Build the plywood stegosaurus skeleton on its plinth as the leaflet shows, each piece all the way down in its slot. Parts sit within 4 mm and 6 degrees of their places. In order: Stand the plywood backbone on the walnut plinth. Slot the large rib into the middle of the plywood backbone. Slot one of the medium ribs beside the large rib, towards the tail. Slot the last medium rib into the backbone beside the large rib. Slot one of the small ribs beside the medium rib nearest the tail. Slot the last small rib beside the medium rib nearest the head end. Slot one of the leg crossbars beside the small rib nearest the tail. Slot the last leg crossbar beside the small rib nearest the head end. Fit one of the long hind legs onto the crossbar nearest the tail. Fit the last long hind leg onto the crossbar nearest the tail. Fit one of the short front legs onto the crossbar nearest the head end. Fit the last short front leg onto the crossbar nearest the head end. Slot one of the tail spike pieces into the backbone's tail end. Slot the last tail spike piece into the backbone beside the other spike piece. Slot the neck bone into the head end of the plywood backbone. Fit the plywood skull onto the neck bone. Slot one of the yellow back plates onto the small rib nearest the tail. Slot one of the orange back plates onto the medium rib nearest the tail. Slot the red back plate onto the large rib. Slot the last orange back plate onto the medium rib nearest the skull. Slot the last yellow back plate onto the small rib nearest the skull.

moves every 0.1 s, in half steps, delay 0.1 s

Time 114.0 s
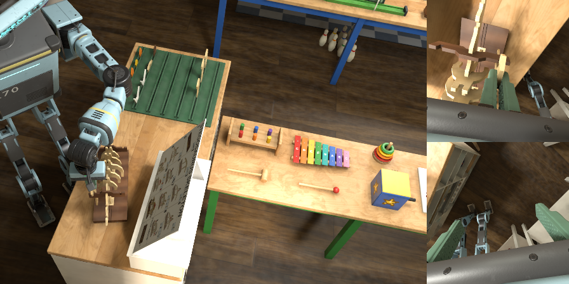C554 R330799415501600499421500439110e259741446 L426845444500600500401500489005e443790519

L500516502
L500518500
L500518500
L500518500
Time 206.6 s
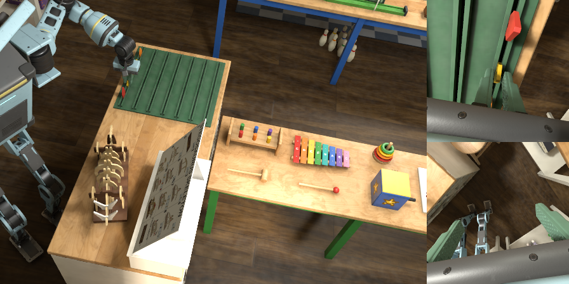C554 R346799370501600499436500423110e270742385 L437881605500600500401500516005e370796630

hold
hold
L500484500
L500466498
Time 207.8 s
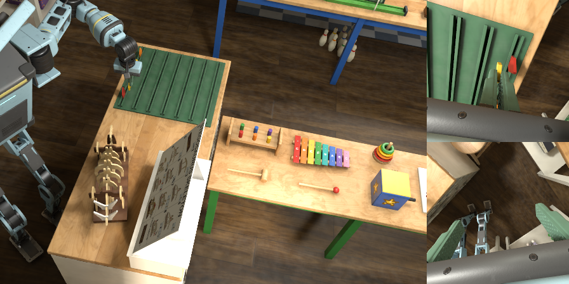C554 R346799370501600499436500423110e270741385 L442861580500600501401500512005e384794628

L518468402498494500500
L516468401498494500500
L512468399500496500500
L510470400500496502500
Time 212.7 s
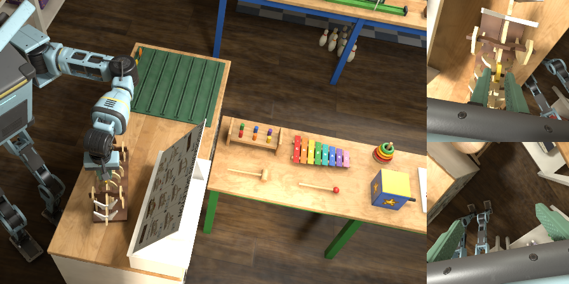C554 R346799370501600499436500423110e270742385 L437834450500600500401500490022e447783526

L502462502e497476504
L501474520
L500492549500502500500
L502508575500504500500
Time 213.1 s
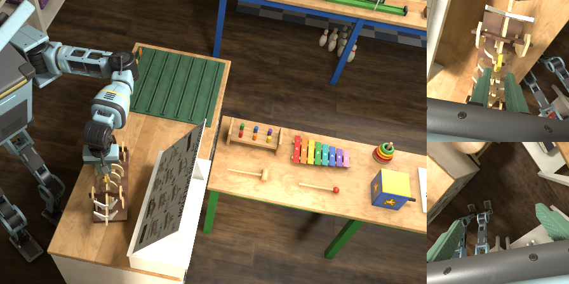C554 R346799370501600500436500423110e270742385 L437829455500600500400500490022e448780530

L503516594500504500500
L502520604500504500500
L499522607500506502500e500512605
L499522607502506502500e493510610
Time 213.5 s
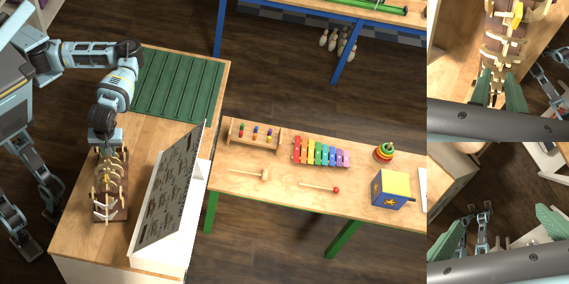C554 R346799370501600500436500423110e270742385 L437833477500600499400500494022e450783552

L502522606502504500500
L502522606502504500500
L502520606500506502500
L502522606500506502500
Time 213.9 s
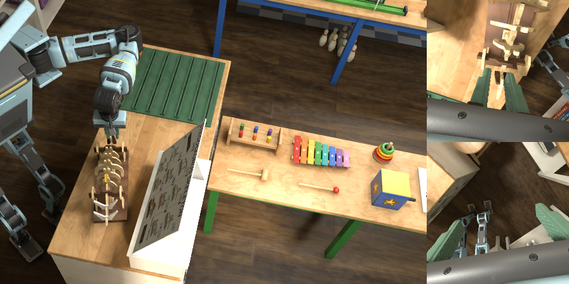C554 R346799370501600500436500423110e270742385 L438838500500600500400500498022e445787577

L502522606502504500500
L502522606502504500500
L502522606500504500500
L502522606500504500500
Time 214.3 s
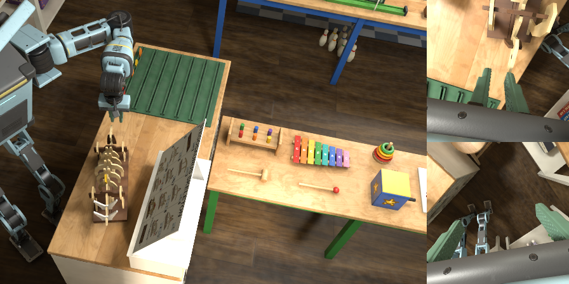C554 R346799370501600500436500423110e270742385 L438843523500600499400500501022e431791600

L502522606502506500500
L502522606502506500500
L502522604e400512571
L502522604500504500500e398514559
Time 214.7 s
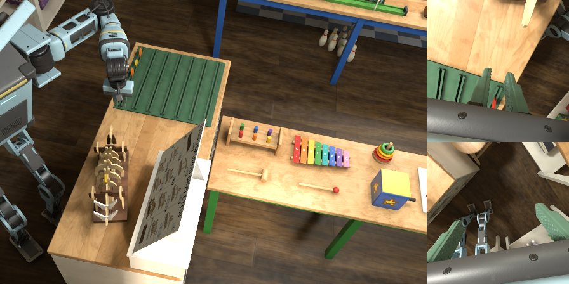C554 R346799370501600500436500423110e270742385 L439848547500600500400500505022e410794618

L502522606500506500500e395514550
L502522606e401510537
L502522606502504502500
L502522606502506500500
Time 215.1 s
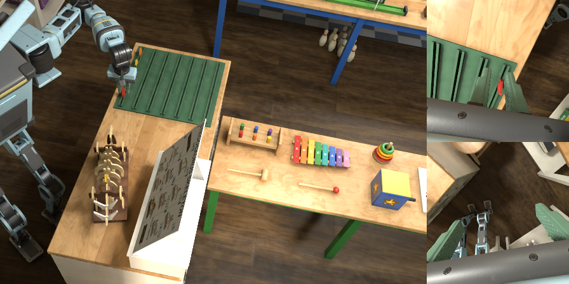C554 R346799370501600500436500423110e270742385 L439853570499600500400499508022e388796627

L502522606500506500500e423500514
L502522606500504500500e434504508
L504522604500504500500e440500507
L502524606502506500500e453498503
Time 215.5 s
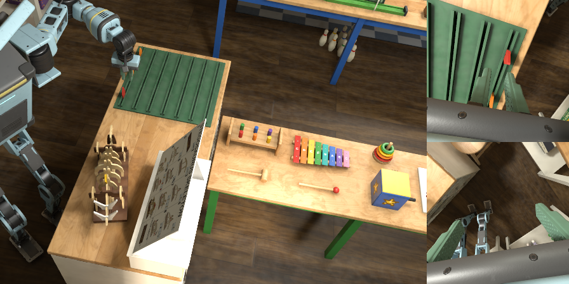C554 R346799370501600499436500423110e270741385 L439858593499600499401500512022e372796630

L502522606e459502502
L502524600500504498500e470504499
L502524591500504500500e482504499
L503522573502504500500e488504500
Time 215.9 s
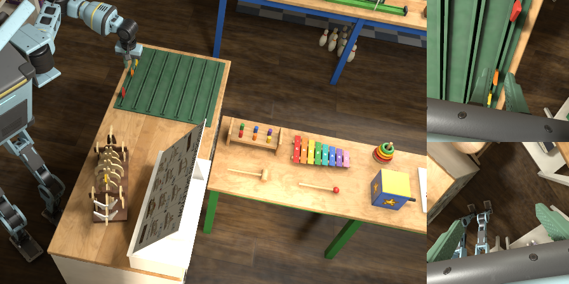C554 R346799370501600500436500423110e270742385 L439863615499600499401500515022e365796630

L502524549e498506500
L500528526e498508500
L501528508
L500520500
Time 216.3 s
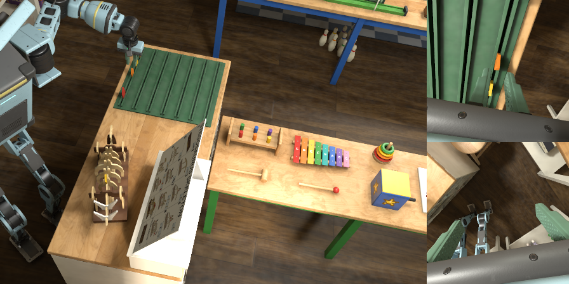C554 R346799370501600499436500423110e270741385 L440869623500600500401500516022e365798630

L500510498
hold
hold
L500510500498502498500
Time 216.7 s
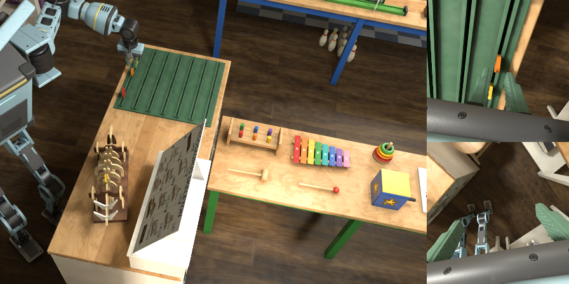C554 R346799370501600499436500423110e270741385 L440871622500600500401500516022e365798630

L500522500497502495500
L500530500
L500532500
L500528500
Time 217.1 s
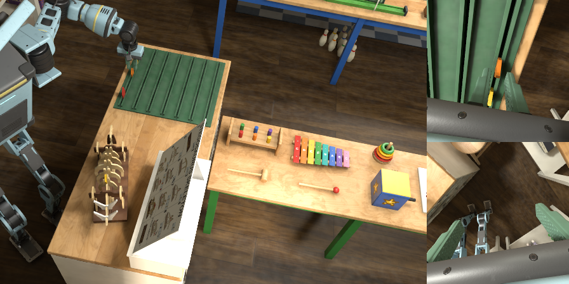C554 R346799370501600499436500423110e270741385 L440877622502600499401502517022e365800630

L500522500e504512499
L500512500e504510499
Le498504500
hold
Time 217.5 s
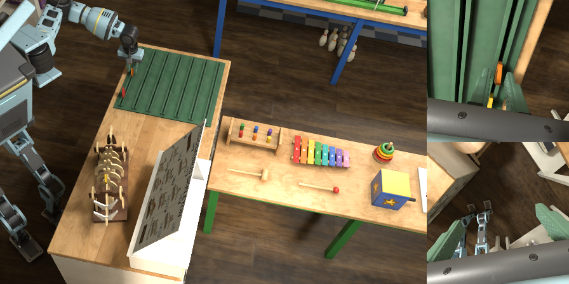C554 R346799370501600499436500423110e270741385 L440880622502600499401502517022e366802629

L500500500500500500478
hold
hold
hold
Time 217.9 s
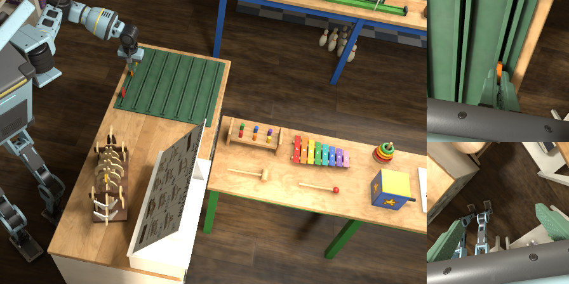C554 R346799370501600499436500423110e270741385 L440880622502600499401502517005e366802629

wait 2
L500484500
L501466496
L500460486
L498462471500498500500
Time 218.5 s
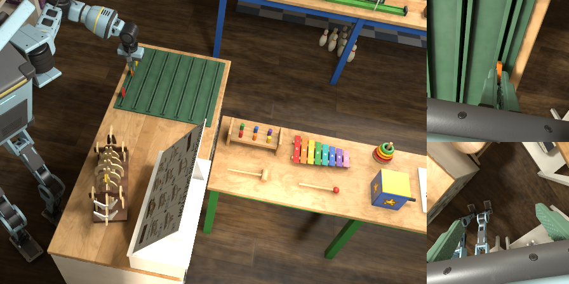C554 R346799370501600499436500423110e270741385 L440875622502600499401502517005e365799630

L499462441500496500500e502494500
L499462415500496500500e512496500
L497464402500496500500e522496499
L496466398500496502500e530496501
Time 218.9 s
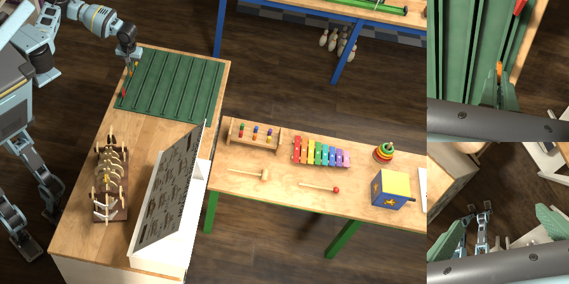C554 R346799370501600499436500423110e270741385 L439866607502600500401502515005e367798630

L498466396500494502500e540498500
L498468396e553500496
L498468396498496500500e560498493
L498468396498494500500e568496491
